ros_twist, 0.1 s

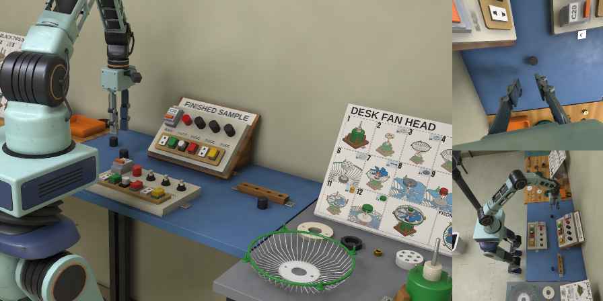R 545 243 92, -1 -1 -100, -99 -12 1, 40. Base. Camera -805 -987 704, 79 50 -35, 54 -84 5

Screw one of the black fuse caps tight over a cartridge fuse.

twist: {linear: {x: 0.112, y: 0.164, z: -0.027}, angular: {x: 0.01, y: 0.00, z: 0.38}}
gripper: {position: 0.040}
cmd_vel: {linear: {x: 0.000, y: 0.000}, angular: {z: 0.00}}
